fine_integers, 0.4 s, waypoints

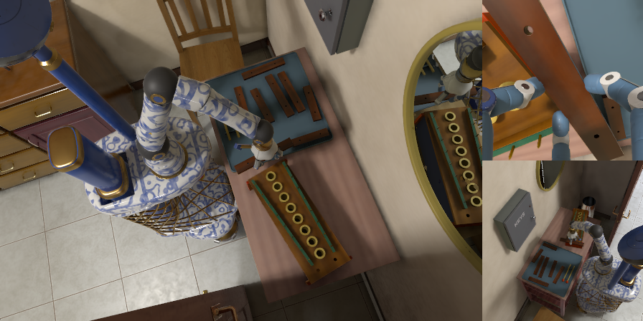R 420 -126 165, 1 1 -100, 77 64 1, 40, tips 0 -27 145, 28 16 147, -22 11 145. Base. Camera 340 -539 1400, -1 33 -94, 95 -30 -11
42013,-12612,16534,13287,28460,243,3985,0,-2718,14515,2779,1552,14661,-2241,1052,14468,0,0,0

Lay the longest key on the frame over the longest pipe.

42244,-19644,19275,12469,28932,239,2519,0,-2404,14431,1668,897,14268,-1666,1011,14296,4,-10,-1
